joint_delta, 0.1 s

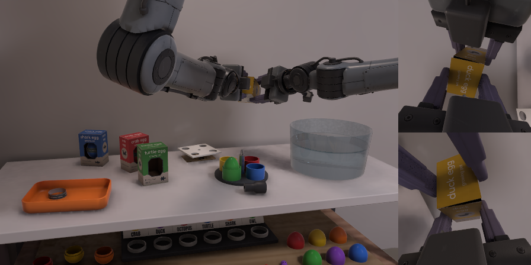R joints 2 13 -48 95 27 -18 -58, 523 -7 214, 91 29 -29, 37 -25 90, 48. L joints -5 25 -35 102 1 -3 -72, 497 51 238, 81 -57 -17, -14 9 -99, 51. Torso joints 698. Base. Camera -522 402 371, 95 -21 -25, -21 -98 0

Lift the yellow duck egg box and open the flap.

R498502521514456455551495 L490487499461526601486497 B500500500
